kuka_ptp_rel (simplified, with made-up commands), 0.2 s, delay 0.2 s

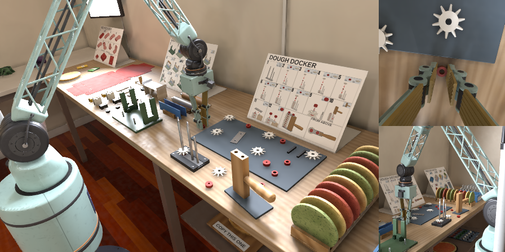R joints 11 34 117 0 29 -100, 686 -125 26, 0 0 -100, -100 1 0, 20. Torso joints 88. Camera -23 -1017 672, 50 71 -50, 76 -63 -13

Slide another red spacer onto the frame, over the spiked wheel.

PTP_REL {A1 0.45, A2 -1.50, A3 0.51, A4 0.02, A5 0.95, A6 -0.46}
GRIP(9.9)
